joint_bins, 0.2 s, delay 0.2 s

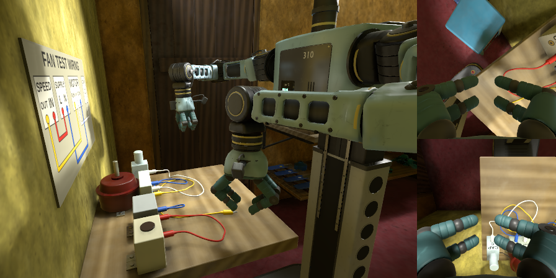R joints 74 78 -76 124 -91 92 136, 376 -299 165, -5 1 -100, 0 100 1, 22, tips 19 -19 109, 19 19 109, -19 20 109, -19 -19 109. L joints 69 52 -83 127 -112 93 34, 375 169 101, 6 8 -99, 78 -63 0, 22, tips 19 19 109, 19 -19 109, -19 -19 109, -19 20 109. Torso joints 711. Base. Camera 575 539 376, -31 -91 -27, -94 33 -2

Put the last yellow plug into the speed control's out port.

128 130 128 128 128 128 127 51 128 128 128 128 128 128 128 128 128 128 128 128 131 109 116 120 121 118 76 51 128 128 128 128 128 128 128 128 128 128 128 128 129 128 128 128
